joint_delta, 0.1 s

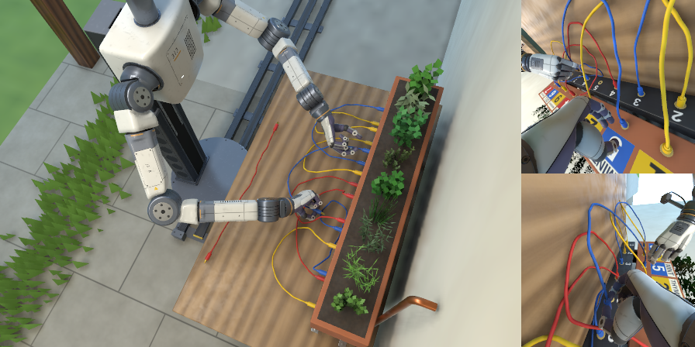R joints 28 43 -42 80 82 -28 -100, 645 -253 51, 74 -8 -67, 10 99 -1, 3, tips 18 33 107, 18 58 108, 6 45 62, -10 43 56, -22 42 51. L joints 46 15 -60 81 16 -38 -79, 707 -18 169, 99 4 -16, 6 83 55, 27, tips 15 -26 124, 24 -68 125, 6 -68 125, -10 -40 66, -21 -39 59. Torso joints 780. Base. Camera 746 -736 1422, -23 37 -90, 94 32 -10

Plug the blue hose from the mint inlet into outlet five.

R541456505423563464406497t501512494i503487493m500500500r500500500l501500501 L500500500500500500500501t500500500i500500500m500500500r500500500l500500499 B500500500
